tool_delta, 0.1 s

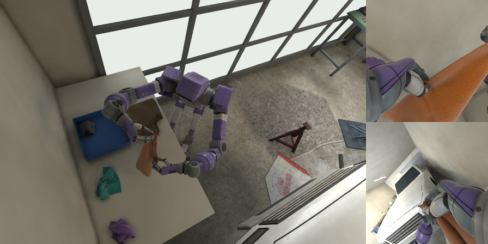R -15 894 401, 98 21 2, 2 0 -100, 0, tips 15 45 122, 22 60 126, 4 57 125, -13 53 122. L 13 1136 359, -69 24 68, 70 0 71, 0, tips 14 -43 122, 20 -56 125, 4 -55 124, -13 -52 122. Base. Camera 1469, 13 87 47, 99 -15 0

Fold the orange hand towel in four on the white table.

R490487495496500501500t503517493i498484493m501494497r500500500 L510503491502490501501t503482492i500513494m500504498r500499500 B500500500
